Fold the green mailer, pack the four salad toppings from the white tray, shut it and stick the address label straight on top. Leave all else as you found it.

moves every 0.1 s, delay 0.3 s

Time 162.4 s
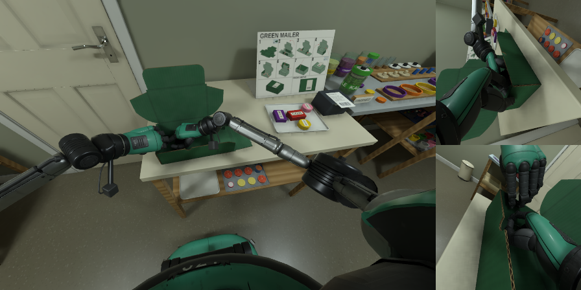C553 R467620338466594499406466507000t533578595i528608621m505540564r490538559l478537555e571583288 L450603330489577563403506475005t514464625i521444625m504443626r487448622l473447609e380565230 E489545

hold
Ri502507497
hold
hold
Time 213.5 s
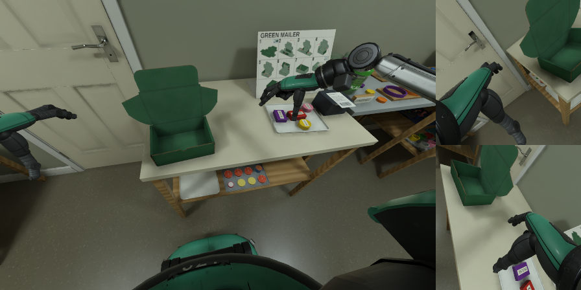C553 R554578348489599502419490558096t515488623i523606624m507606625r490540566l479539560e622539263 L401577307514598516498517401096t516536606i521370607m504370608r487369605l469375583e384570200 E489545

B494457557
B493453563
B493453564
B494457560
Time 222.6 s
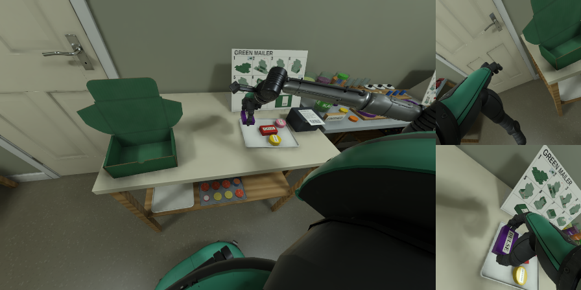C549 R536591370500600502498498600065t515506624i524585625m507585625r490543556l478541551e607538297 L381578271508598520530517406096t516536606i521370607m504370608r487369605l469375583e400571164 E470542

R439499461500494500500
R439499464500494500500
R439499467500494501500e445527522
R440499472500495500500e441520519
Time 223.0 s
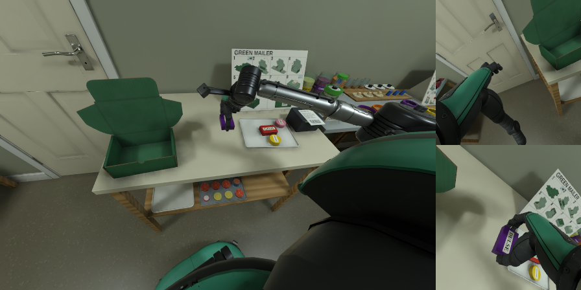C549 R509588354500600502489498599065t515506624i524585625m507585625r490543556l478541551e591554310 L381578271508598520530517406096t516536606i521370607m504370608r487369605l469375583e400571164 E470542

R440499476500496500500e438516515
R440500480499497500500e437512510
R440501483499497501500e439508506
R440501485500498501500e440504502
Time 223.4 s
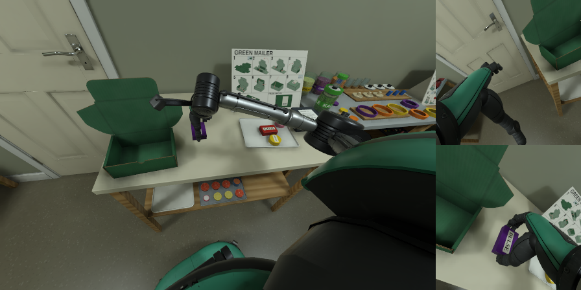C549 R486588342500600502482498598065t515506624i524585625m507585625r490543556l478541551e573562317 L381578271508598520530517406096t516536606i521370607m504370608r487369605l469375583e400571164 E470542

R440502485500498501500e442501497
R443504487501498501500
R448508489501498501500
R457517493500498500500
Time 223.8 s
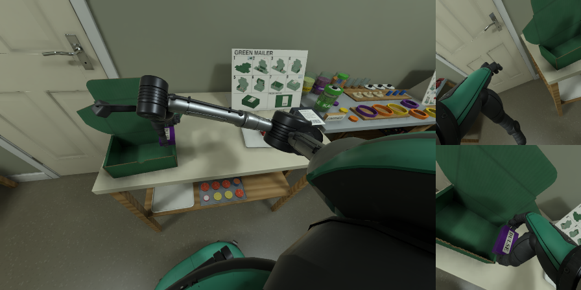C549 R461588336500600501478499598065t515506624i524585625m507585625r490543556l478541551e547566320 L382578270508598520530517406096t516536606i521370607m504370608r487369605l469375583e400571164 E470542

R465525498
R477533502
R486538504
R494538504e501510495
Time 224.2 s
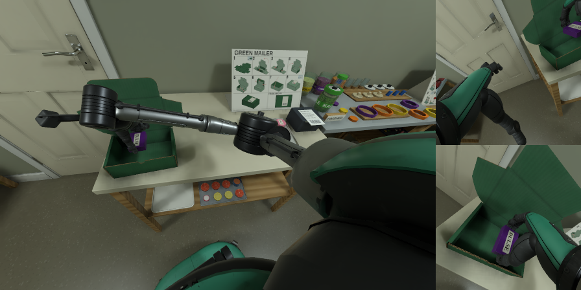C549 R437593332501600501476499597065t515506624i524585625m507585625r490543556l478541551e524566315 L382578271508598520530517406096t516536606i521370607m504370608r487369605l469375583e400571164 E470542

R498534504
R500526504
R500519502
R501511501
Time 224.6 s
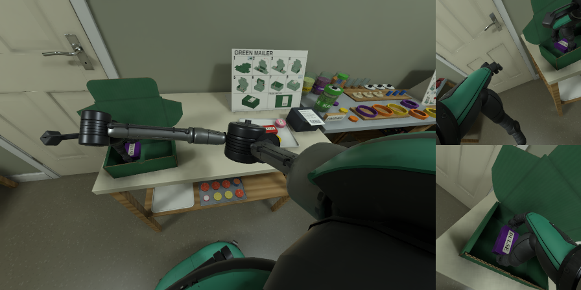C549 R431608333500600501475499597065t515506624i524585625m507585625r490543556l478541551e522570312 L381578271508598520530517406096t516536606i521370607m504370608r487369605l469375583e400571164 E470542

R501505500
R501502500
hold
R500500500
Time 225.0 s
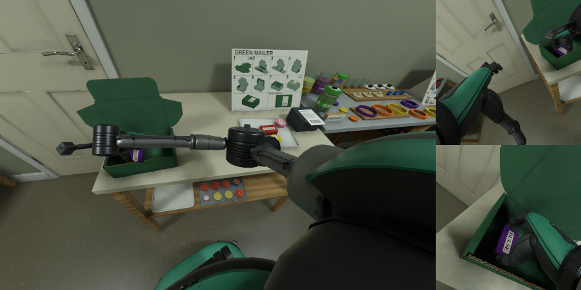C549 R431615334500600501476499597065t515506624i524585625m507585625r490543556l478541551e523572311 L382578271508598520530517406096t516536606i521370607m504370608r487369605l469375583e400571164 E470542

hold
Rt500510500i500495500m500496500
Rt500503500i500498500m500499500
Rt500499500i500501500m500501500
Rt500499500i500501500m500501500
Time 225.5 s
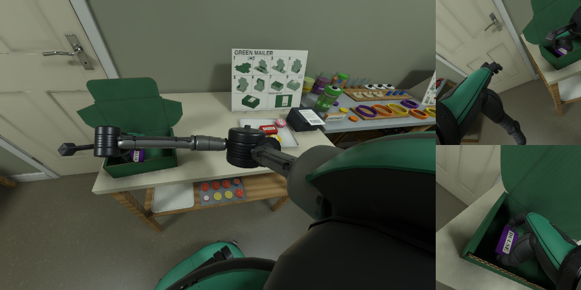C549 R431616334500600501476499597065t515506624i524585625m507585625r490543556l478541551e523572311 L381578271508598520530517406096t516536606i521370607m504370608r487369605l469375583e400571164 E470542

Rt500499500i500502500m500502500
Rt500498500i500502500m500502500
Rt500495500i500507500m500506500r500499501l500499501
Rt500495500m500506500r500499502l501497503
Rt500498500r500498506l501498505
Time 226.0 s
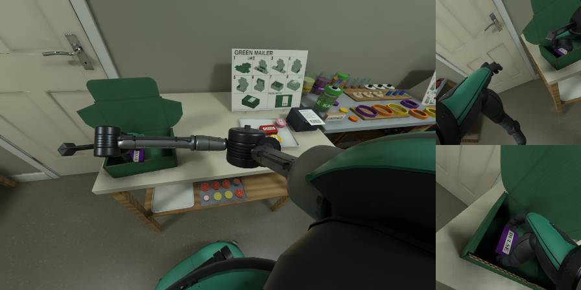C549 R431616334500600501476499597069t515503624i524587625m507587626r490543556l478541551e523572311 L381578271508598520530517406096t516536606i521370607m504370608r487369605l469375583e400571164 E470542

Rr500499504
hold
Rr500498503l500500502
Rr500498503
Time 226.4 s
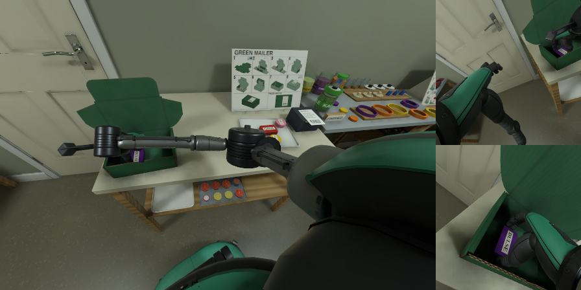C549 R431616334500600501476499597080t515499624i524593625m507593626r490542559l479539554e523572311 L381578271508598520530517406096t516536606i521370607m504370608r487369605l469375583e400571164 E470542

R500498500r500499503l500500502
R500496500r500500502l500500502
R500488499
R501480498r500501501l500500502
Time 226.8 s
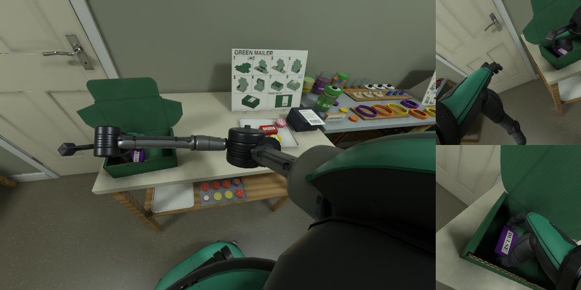C549 R431616334500600501476499597079t515499624i524594625m507594625r490539563l479539557e523572311 L381578271508598520530517406096t516536606i521370607m504370608r487369605l469375583e400571164 E470542

R503470497r500501501
R506463496
R513460496e507487510
R523463497500500500500e515488513
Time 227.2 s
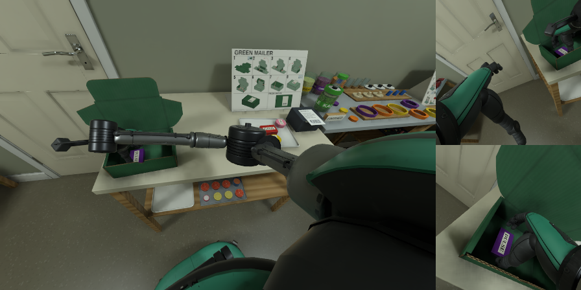C549 R432610333500600501476499597079t515499624i524594625m507594625r490540565l478539559e523571312 L382578271508598520530517406096t516536606i521370607m504370608r487369605l469375583e400571164 E470542

R537469502e529493514
R549478505e541498513
R559486511e554500510
R565493515e563499507
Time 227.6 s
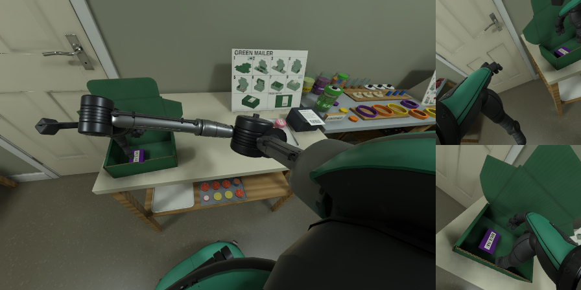C549 R441593332499600502475498597079t515499624i524594625m507594625r490540566l478539560e530566317 L382578271508598520530517406096t516536606i521370607m504370608r487369605l469375583e400571164 E470542

R569497518e570496502
R569500519499499499500e573493496
R565500519499496499500e574487489
R560501519500492499500t500499500i500502500m500502500e572480483
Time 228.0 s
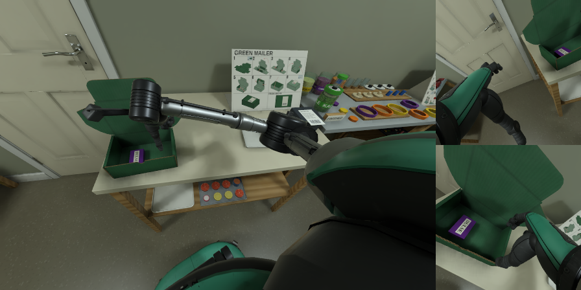C549 R463589336499600502475498597079t515499624i524594625m507594625r490540566l478539560e547566320 L381578271508598520530517406096t516536606i521370607m504370608r487369605l469375583e400571164 E470542

R553500519500487499500e568472479
R547501519500483499500t500499500
R542501519499479500500
R540501519499477500500t500498500i500502500m500502500
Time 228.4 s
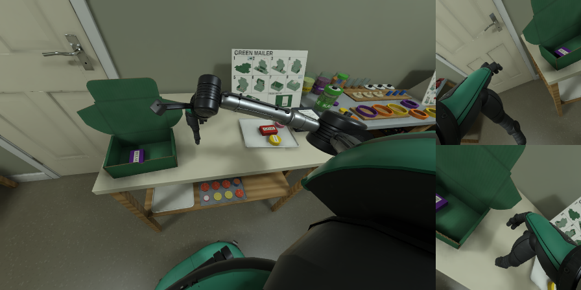C549 R490589343499600502467498594081t515499624i524595625m507595625r490540566l478539560e578561315 L381578271508598520530517406096t516536606i521370607m504370608r487369605l469375583e400571164 E470542

R539501519500476500500
R539501519500475500500t500498500
R539501519499474500500
R539501519499475500500t500498500i500502500m500502500
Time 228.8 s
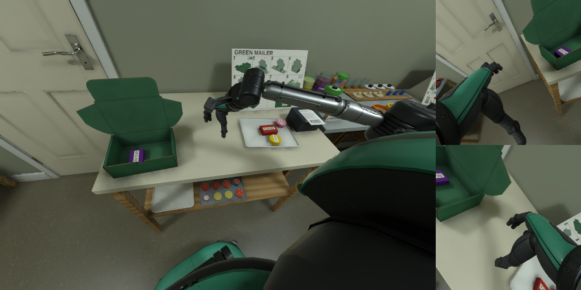C549 R507589350499600501440499580084t515497624i524597625m507597625r490540566l478539560e601546303 L381578270508598520530517406096t516536606i521370607m504370608r487369605l469375583e400571164 E470542

R538501518500475500500t500498500
R539501518500474500500
R539501518499474500500
R538501518499474500500t500498500i500502500m500503500
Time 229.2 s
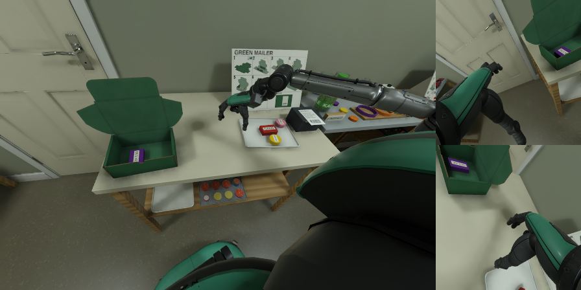C549 R524589358499600501416499554089t515495624i524599625m507598626r490540566l478539560e609534294 L381578270508598520530517406096t516536606i521370607m504370608r487369605l469375583e400571164 E470542

R537501518499475500500
R537501518500476500500
R538503517500477500500t500499500i500501500m499502500
R538507517500480500500
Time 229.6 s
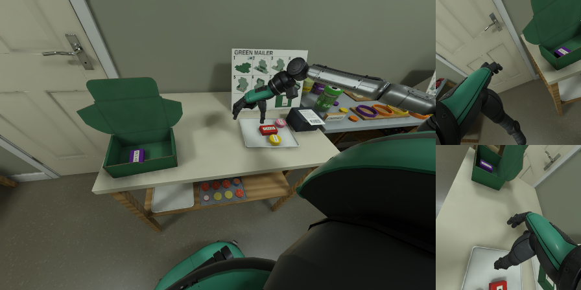C549 R542589367499600500401499517094t515492624i524601625m507601626r490540566l478539560e609535295 L381578270508598520530517406096t516536606i521370607m504370608r487369605l469375583e400571164 E470542

R537514515499485500500m500501500
R535521514499489499500
R531525511500494499500
R526526509
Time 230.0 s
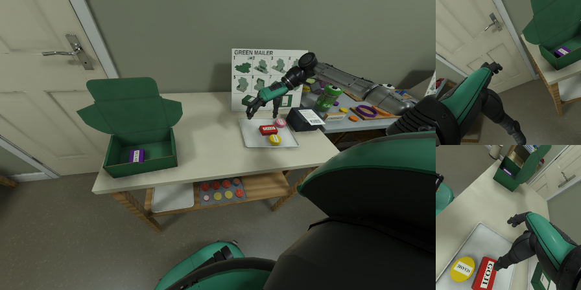C549 R558592374497600500401497488096t515491624i524602625m506603626r490540566l478539560e604542301 L381578270508598520530517406096t516536606i521370607m504370608r487369605l469375583e400571164 E470542

R520521506
R512513504e495503505
R506506502e498498503
Re499500502
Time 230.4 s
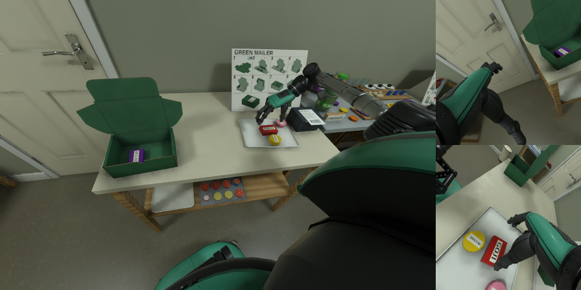C549 R568601377498600500401498483096t515491624i524602625m507603626r490540566l478539560e600546304 L381578270508598520530517406096t516536606i521370607m504370608r487369605l469375583e400571164 E470542

hold
R500500499
hold
hold
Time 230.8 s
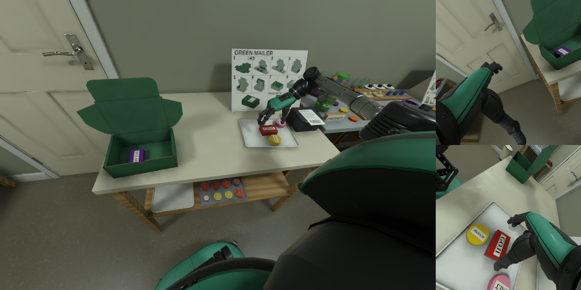C549 R571604378498600500401498483096t515491624i524602625m507603626r490540566l478539560e599548305 L381578271508598520530517406096t516536606i521370607m504370608r487369605l469375583e400571164 E470542

hold
hold
R500499500
hold
R500499501
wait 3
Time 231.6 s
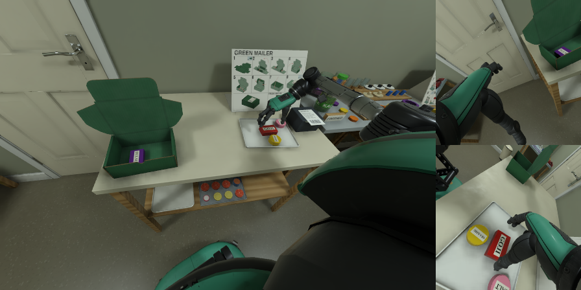C549 R571604378498600500401498483096t515491624i524602625m507603626r490540566l478539560e599547305 L381578271508598520530517406096t516536606i521370607m504370608r487369605l469375583e400571164 E470542

R501504500
R502510501500499500500
R502517502
R501521503
R501521502
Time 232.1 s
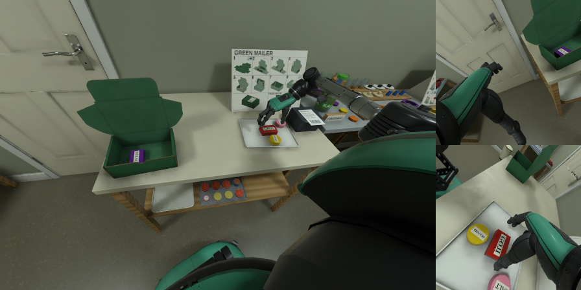C549 R571605378498600500401498483096t515491624i524602625m507603626r490540566l478539560e599548305 L381578271508598520530517406096t516536606i521370607m504370608r487369605l469375583e400571164 E470542

R501517500t500503500i500496500m500498499
R500511500t500505500i500494500m500496499
R500506500500500500500t500505500i500495500m500495500
Rt500505500i500495500m500494500
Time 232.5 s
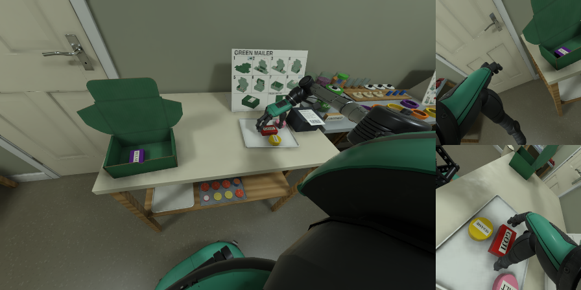C549 R572613379498600500402498482096t515491624i524602625m507603626r490540566l478539560e596551307 L381578271508598520530517406096t516536606i521370607m504370608r487369605l469375583e400571164 E470542

R500501500t500505500i500495500m500494500
Rt500505500i500495500m500495500
Rt500505500i500495500m500494500
Rt500505500i500494500m500495500
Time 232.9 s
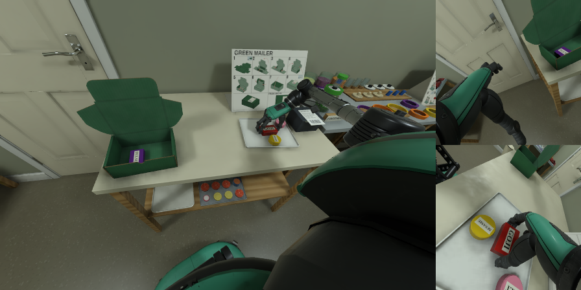C549 R572615379498600500402498482082t515498624i524595625m506596625r490540566l478539560e595553307 L381578271508598520530517406096t516536606i521370607m504370608r487369605l469375583e400571164 E470542

Rt500505500i500494500m500495500
Rt500501500i499500500m500499500
Rt500505500i499498500m500498500l501500499
Rt501510500i499496500m500497500r500500498l501500497
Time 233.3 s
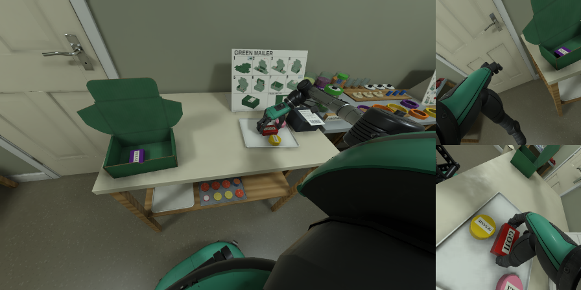C549 R572616379498600500402498482072t515502624i524589625m506590625r490540566l478539560e595553307 L381578271508598520530517406096t516536606i521370607m504370608r487369605l469375583e400571164 E470542

Rt501514501i500493501m500495500r500500497
Rl501500497
Rt500513500i500491500m500493499r500500497l501500497
Rr500500497
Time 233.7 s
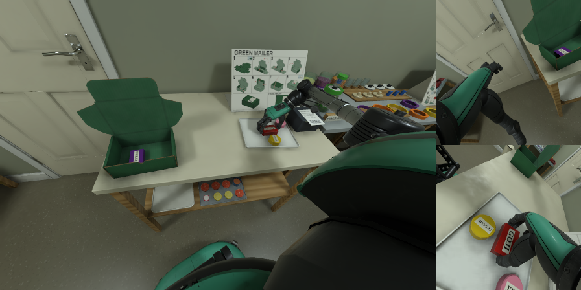C549 R572616379498600500402498482071t515504624i523589625m506590625r490540565l479539558e595553307 L381578271508598520530517406096t516536606i521370607m504370608r487369605l469375583e400571164 E470542

Rm500493500l500500498
R500499500i499493500r500500497l500500498
R500495500
R500490500t501514500r500501497l500501498
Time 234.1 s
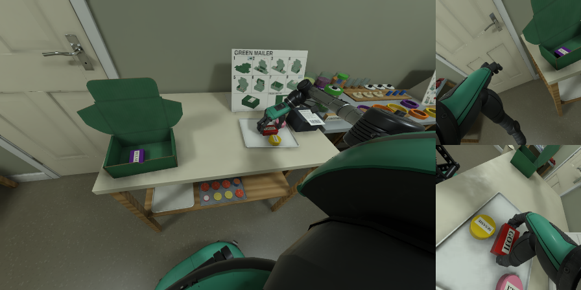C549 R572616379498600500402498482070t515504624i524588625m507588625r491540561l479539555e595553307 L381578271508598520530517406096t516536606i521370607m504370608r487369605l469375583e400571164 E470542

R499483499
R497476499
R493468498r499501499l500501499
R487463495
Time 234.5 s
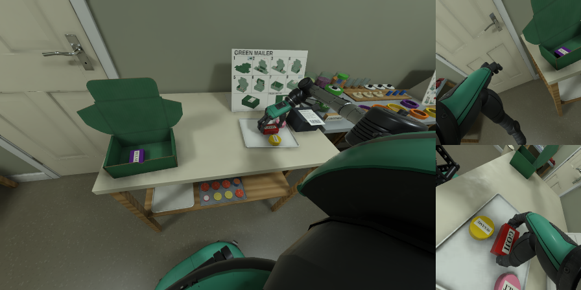C549 R572613379498600500402498482070t515504624i524588625m507588625r491541558l479540553e595552307 L381578271508598520530517406096t516536606i521370607m504370608r487369605l469375583e400571164 E470542

R479462491500502500500
R472464488500505500500r500501499l500501499
R464472484500509500500
R458479481500513500500
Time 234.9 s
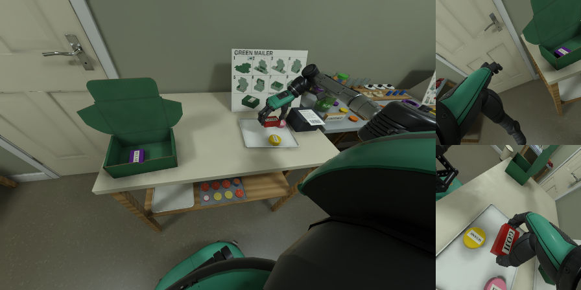C549 R568599378498600500402498483070t515504624i524588625m507588625r490541557l478541551e599548305 L381578271508598520530517406096t516536606i521370607m504370608r487369605l469375583e400571164 E470542

R453488478500518500500
R450494476501521501500
R448499474501523501500
R447499474501524501500
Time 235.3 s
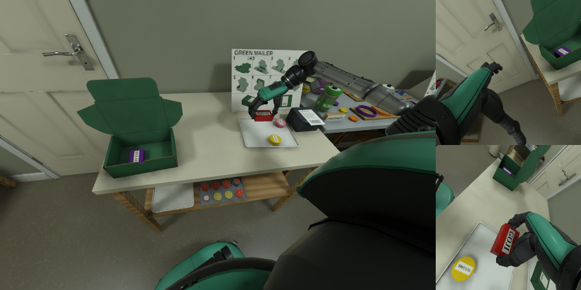C549 R552589371499600500400499497070t515504624i524588625m507588625r490542556l478542551e605540299 L381578271508598520530517406096t516536606i521370607m504370608r487369605l469375583e400571164 E470542

R447499475501525501500
R447498475501525501500
R447498475500524501500
R447498475500524501500e484525519
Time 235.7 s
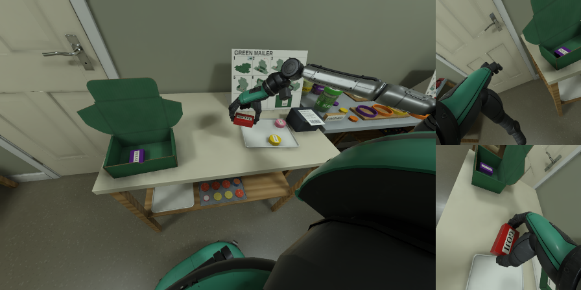C549 R530588361500600501405499530070t515504624i524588625m507588625r490542556l478542551e609534294 L381578271508598520530517406096t516536606i521370607m504370608r487369605l469375583e400571164 E470542

R447498476501525501500e473532526
R446497476501525501500e463537531
R445499478500524501500
R444498480501524501500
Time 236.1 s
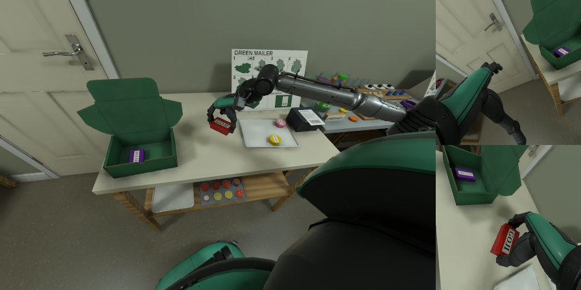C549 R508588350499600501420499560070t515504624i524588625m507588625r490542556l478542551e605540299 L381578271508598520530517406096t516536606i521370607m504370608r487369605l469375583e400571164 E470542

R443499482501524501500
R443501484500523500500
R445505487500521500500
R449510490500517500500
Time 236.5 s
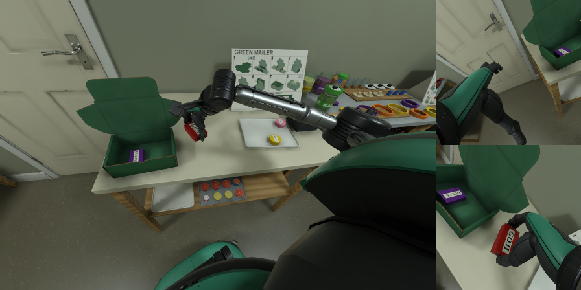C549 R485588341499600501446498584070t515504624i524588625m507588625r490542556l478542551e586557312 L382578270508598520530517406096t516536606i521370607m504370608r487369605l469375583e400571164 E470542

R458519495501512500500
R467526498501508500500e465508496
R478533501
R487536504
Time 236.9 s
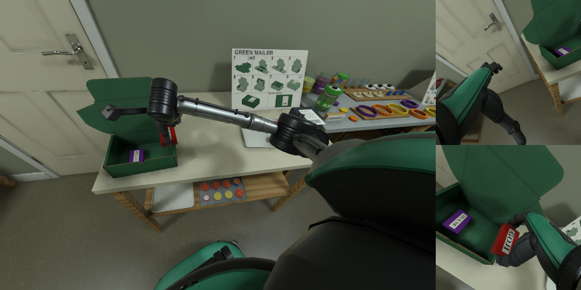C549 R463591337499600501471499596070t515504624i524588625m507588625r490542556l478542551e555567319 L382578270508598520530517406096t516536606i521370607m504370608r487369605l469375583e400571164 E470542

R495537504
R498533503
R500525502
R500518501
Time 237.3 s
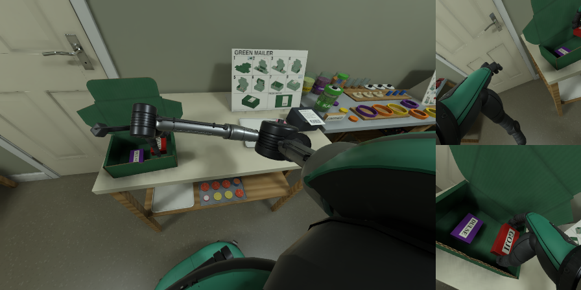C549 R454605338500600502476498597070t515504624i524588625m507588625r490542556l478542551e544571317 L382578271508598520530517406096t516536606i521370607m504370608r487369605l469375583e400571164 E470542

R500510501
R501507500
Ri501493500m499494499r500501500
hold
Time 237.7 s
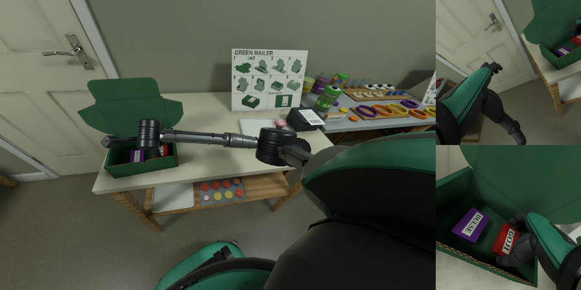C549 R453615339500600502475498597070t515504624i524588625m507588625r490542556l478542551e545575315 L382578271508598520530517406096t516536606i521370607m504370608r487369605l469375583e400571164 E470542

hold
Rt501510500i500495500m499496499
Rt500504500i500498500m500499500
Rt500499500i500501500m500501500
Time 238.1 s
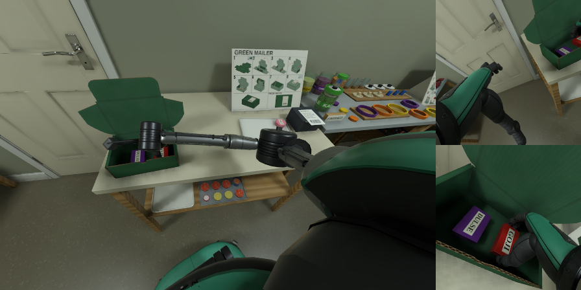C549 R454616339500600502475498597070t515504624i525588625m506588625r490543556l478542551e545575314 L381578270508598520530517406096t516536606i521370607m504370608r487369605l469375583e400571164 E470542

Rt500499500i500501500
Rt500498500i500502500m500502500
Rt500498500i500502500m500502500
Rt500495500i500506500m500506500r500499501l500499501
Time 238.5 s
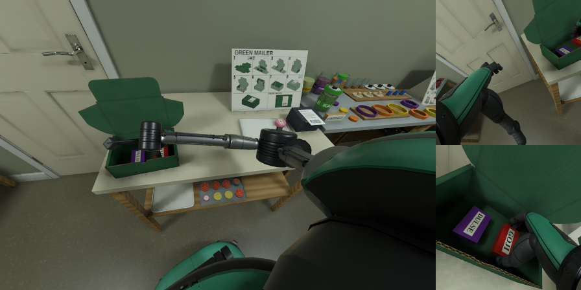C549 R454616339499600502476498597073t515502624i525589625m506590625r490543556l478542551e545575314 L382578270508598520530517406096t516536606i521370607m504370608r487369605l469375583e400571164 E470542

Rt500494500i499508500m500508500r500500503l501497503
R500500500t500496500m500506500r500499505l500499504
Rr500499503l500499503
Rr500497504l500500505
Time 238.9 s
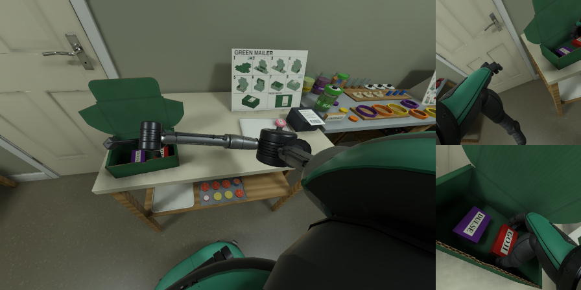C549 R454616339499600502476498597084t515497624i524596625m506595625r490542557l478540552e545575314 L381578271508598520530517406096t516536606i521370607m504370608r487369605l469375583e400571164 E470542

Rr500498504
Rr500498503l501500504
R500499500r500500502
R500497500r500500502
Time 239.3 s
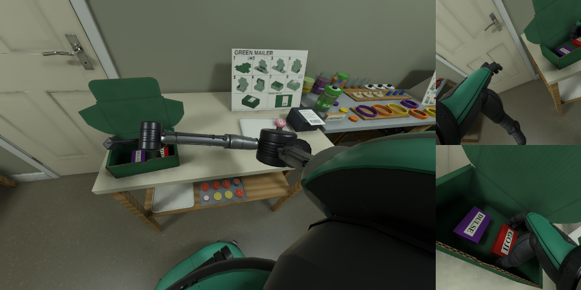C549 R454616339499600502476498597088t514495624i524599625m506598625r490540562l478539556e545575314 L382578271508598520530517406096t516536606i521370607m504370608r487369605l469375583e400571164 E470542

R500490499
R501482498r500501501e499492505
R502473497e499489507
R504466497e499488507
